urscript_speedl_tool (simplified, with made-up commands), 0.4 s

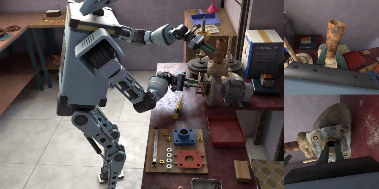R 274 903 1463, 98 15 -14, -16 98 -8, 19. L 353 704 1490, 78 39 -48, -52 0 -85, 30. Base. Camera 1773, -3 55 83, 100 6 0

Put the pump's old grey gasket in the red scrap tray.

right: speedl(in_tool([0.000, 0.000, -0.010, 0.00, 0.00, 0.00]), a=5)
right: rq_move(199)
left: speedl(in_tool([-0.007, -0.001, -0.015, 0.00, 0.00, 0.00]), a=5)
left: rq_move(186)
set_base([-0.001, 0.001, 0.000])
